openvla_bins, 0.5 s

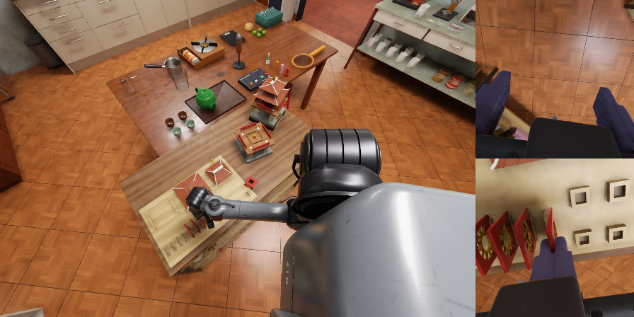R -145 245 857, -1 49 87, 76 -56 32, 4. L -244 813 391, 0 50 87, 18 -85 49, 94. Base. Head -80 60. Camera 1772, 0 -50 -87

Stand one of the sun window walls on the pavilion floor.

168 47 135 148 99 79 0 128 128 128 128 128 128 255 128 128 128 128 128
